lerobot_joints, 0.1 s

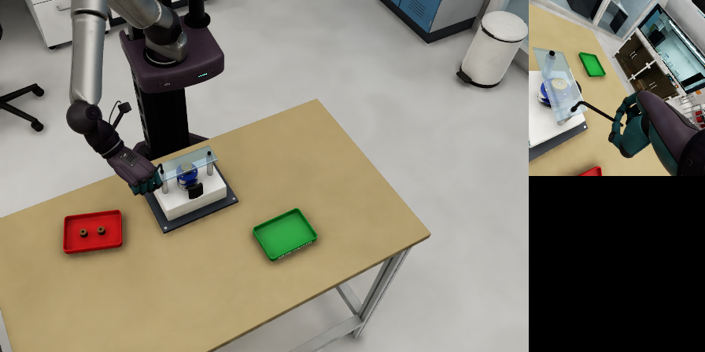R joints 58 38 33 82 26 50 -89, 575 -220 182, 12 1 -99, 77 63 9, 0, tips 19 38 106, 20 52 107, 7 45 62, -10 43 56, -22 41 51. Torso joints 672. Base. Camera 1347 -325 1255, -52 29 -80, 43 90 5
{"j1.pos": 58.0, "j2.pos": 38.3, "j3.pos": 32.6, "j4.pos": 82.1, "j5.pos": 26.0, "j6.pos": 50.2, "j7.pos": -89.2, "grip.pos": 0, "thumb_x.pos": 19.0, "thumb_y.pos": 37.8, "thumb_z.pos": 105.6, "index_x.pos": 20.0, "index_y.pos": 51.7, "index_z.pos": 107.2, "middle_x.pos": 6.6, "middle_y.pos": 44.8, "middle_z.pos": 62.2, "ring_x.pos": -10.0, "ring_y.pos": 42.9, "ring_z.pos": 55.8, "little_x.pos": -21.7, "little_y.pos": 41.4, "little_z.pos": 50.9, "t1.pos": 672.0, "forward.pos": 0.0, "left.pos": 0.0, "turn_left.pos": 0.0}

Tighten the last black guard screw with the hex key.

{"j1.pos": 58.7, "j2.pos": 36.4, "j3.pos": 32.0, "j4.pos": 84.9, "j5.pos": 27.4, "j6.pos": 46.6, "j7.pos": -86.9, "grip.pos": 0, "thumb_x.pos": 20.7, "thumb_y.pos": 49.0, "thumb_z.pos": 99.5, "index_x.pos": 21.2, "index_y.pos": 40.7, "index_z.pos": 100.0, "middle_x.pos": 6.6, "middle_y.pos": 44.9, "middle_z.pos": 62.2, "ring_x.pos": -10.1, "ring_y.pos": 43.2, "ring_z.pos": 55.6, "little_x.pos": -21.1, "little_y.pos": 40.6, "little_z.pos": 51.6, "t1.pos": 672.0, "forward.pos": 0.0, "left.pos": 0.1, "turn_left.pos": 0.0}
